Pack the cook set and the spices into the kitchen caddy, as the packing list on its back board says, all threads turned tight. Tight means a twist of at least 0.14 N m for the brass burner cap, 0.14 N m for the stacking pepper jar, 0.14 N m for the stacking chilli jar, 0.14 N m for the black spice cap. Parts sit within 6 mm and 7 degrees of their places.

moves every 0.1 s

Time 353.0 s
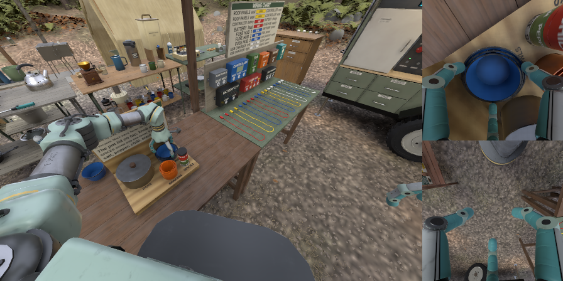C545 R616584280500600500487500599077t500453647i541524646m460523646e559484281 L437651384500600500570500428114t500566648i556468647m444468647e403571325 E513545

Lt500502499i503498499
Lm499499499
hold
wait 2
L501493498
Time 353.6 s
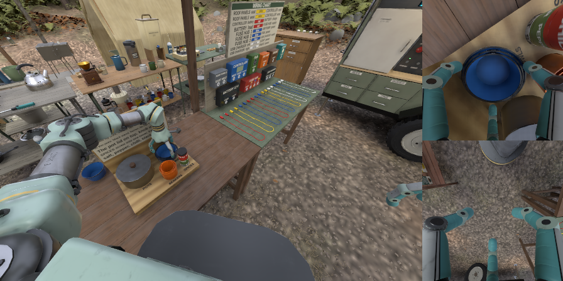C545 R616584280500600500487500599077t500453647i541524646m460523646e559484281 L437651384500600500570500428119t500568647i558467647m441466647e403571325 E513545

L501486498
L500474499500498500500t500497501i497502501m503502501
L500462498500496500500t500493501i492504501m508505501
L499449497500493500500t500498500i498501500m502501500
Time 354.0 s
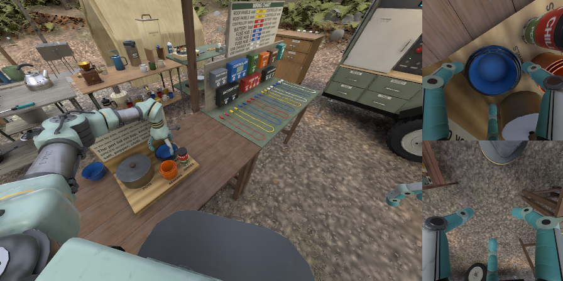C545 R616584279500600500487500599077t500453647i541524646m460523646e559484281 L437644383500600500571500430112t500564647i556468647m444468647e401568325 E513545

L498437495500490500500t500496500i495503501m505503501
L496429493500487500500t500502499i502499499m498498499
L493426490500485500500
L491425487499484500500i503498499m497498499
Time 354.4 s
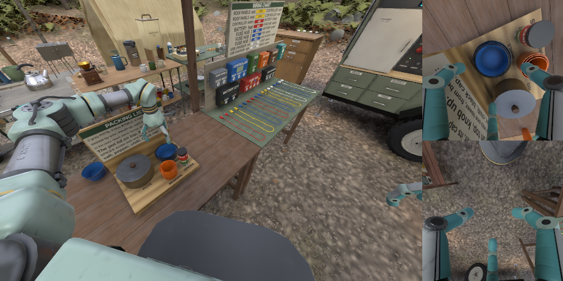C545 R616584279500600500487500599077t500453647i541524646m460523646e559484281 L436622382500600500580500440110t500564647i554469647m446468647e397556323 E513545

L488426484499482500500
L484428481499481500500
L480431478500480500500
L475433475500479500500
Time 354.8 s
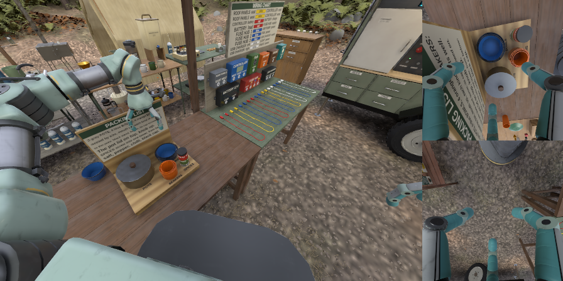C545 R616584280500600500487500599077t500453647i541524646m460523646e559484281 L432600377500600500590500456113t500565646i556468646m444468646e391544317 E513545

L471437473500478500500
L465441472499478501500
L459446472499477501500
L453451472499477500500
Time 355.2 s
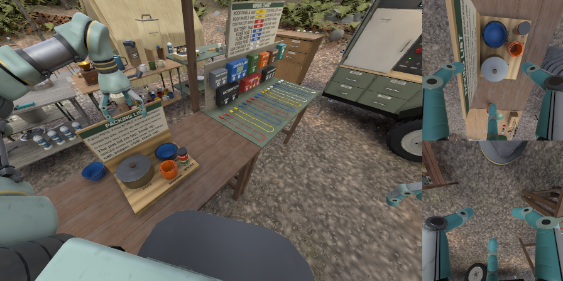C545 R616584280500600500487500599077t500453647i541524646m460523646e559484281 L421579369500600500598500481113t500565646i556468646m444468646e384535308 E513545

L447458474500476500500
L442465478500476500500
L437471482500476501500
L434478486499476501500
